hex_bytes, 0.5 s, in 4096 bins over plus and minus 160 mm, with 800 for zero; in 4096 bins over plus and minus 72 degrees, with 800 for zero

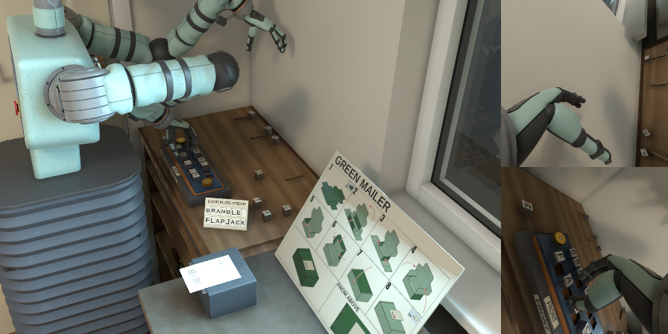R -192 841 1372, 15 97 -17, 74 1 68, 30, tips 12 18 105, 20 61 106, 6 60 105. L 41 598 1530, 11 98 18, -97 7 21, 81, tips 12 10 103, 20 -89 104, 5 -89 105. Base. Camera 933, 0 55 84, 100 0 0

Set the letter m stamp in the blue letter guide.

E40A6675876B8F0368A07800800800800800800800800800800800800800800800000800800800800800800800800800800800800
